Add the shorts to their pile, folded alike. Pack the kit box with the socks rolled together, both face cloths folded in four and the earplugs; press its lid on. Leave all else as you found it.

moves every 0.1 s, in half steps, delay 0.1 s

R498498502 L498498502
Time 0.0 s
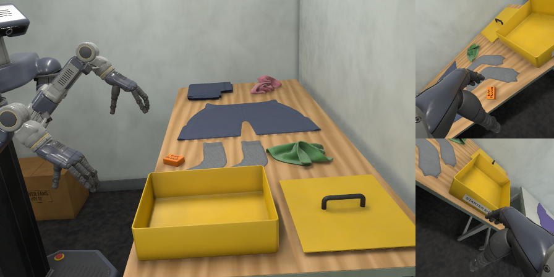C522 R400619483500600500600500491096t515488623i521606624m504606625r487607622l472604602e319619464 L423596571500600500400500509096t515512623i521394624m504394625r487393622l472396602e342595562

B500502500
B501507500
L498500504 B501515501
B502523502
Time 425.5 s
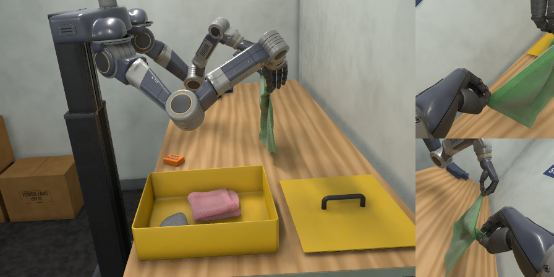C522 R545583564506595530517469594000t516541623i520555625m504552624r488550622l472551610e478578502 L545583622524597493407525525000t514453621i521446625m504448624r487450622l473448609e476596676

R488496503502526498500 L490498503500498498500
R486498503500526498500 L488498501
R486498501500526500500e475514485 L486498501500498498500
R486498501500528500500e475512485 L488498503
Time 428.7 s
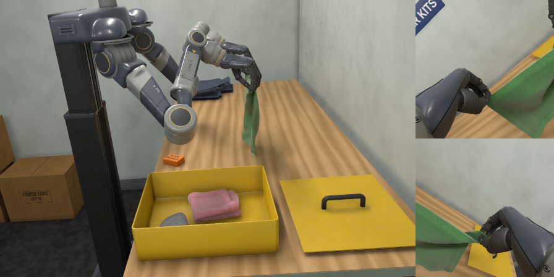C522 R530582564534594498594466494000t516541623i520555625m504553625r488549622l472551610e473589506 L531582623534594493408534517000t514453621i521446625m504448624r487450622l473448609e468603675

hold
hold
hold
hold
hold
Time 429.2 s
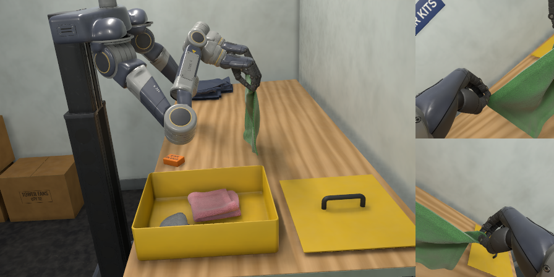C522 R530582565534594498594466494000t516541623i520555625m504553625r488549622l472551610e473589506 L531582623534594493408534517000t514453621i521446625m504448624r487450622l473448609e468603675

hold
hold
hold
hold
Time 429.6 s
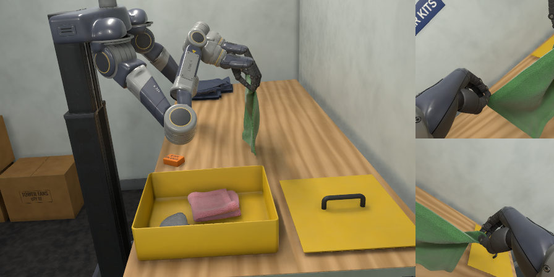C522 R530582565534594498594466494000t516541623i520555625m504553625r488549622l472551610e473589506 L531582623534594493408534517000t514453621i521446625m504448624r487450622l473448609e468603675

R498514500 L502512500
R500528500 L508524500
R502534502 L514528499
R504534502 L516528499
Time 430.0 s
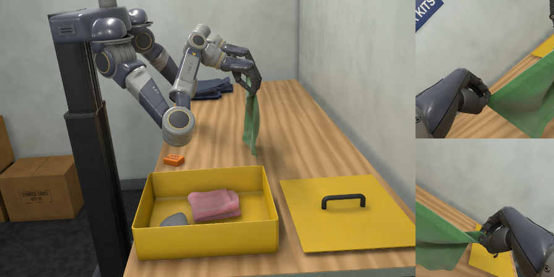C522 R531585565534594498594466494000t516541623i520555625m504553625r488549622l472551610e470592506 L532584623534594494408534517000t514453621i521446625m504448624r487450622l473448609e466605675

R506534502e480514497 L518528501e484508503
R510534501 L522526501
R516532501 L526526500
R522532501 L530526500
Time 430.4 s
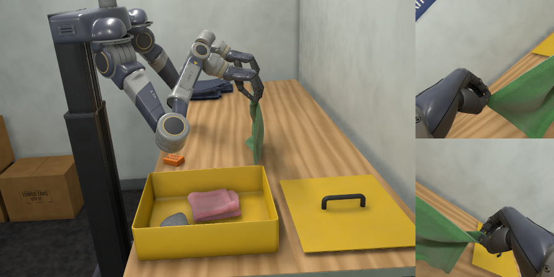C522 R533593565534594498594466494000t516541623i520555625m504553625r488549622l472551610e466596505 L537591623533594494408534517000t514453621i521446625m504448624r487450622l473448609e463607675

R528532500 L532526500
R534530500 L532526500
R536530500 L532526500
R536530502e504498502 L534526500
